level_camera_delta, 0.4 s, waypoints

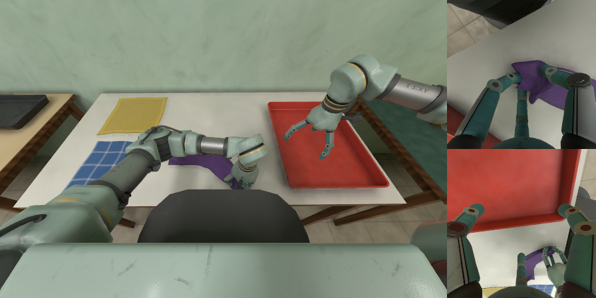R 310 428 345, 0 100 0, -62 0 -79, 133, tips 0 -75 147, 64 37 147, -65 37 146. L 74 570 238, -1 100 0, -99 -1 -12, 26, tips 0 42 146, 7 -3 148, -12 -5 148. Base. Head 0 54. Camera 587, 0 82 58, 100 0 0

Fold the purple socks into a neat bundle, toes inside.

R500500500500500500499t500500500i500500500m500500501 L493473505496492491485t500491499i486507492m513506493 B500500500
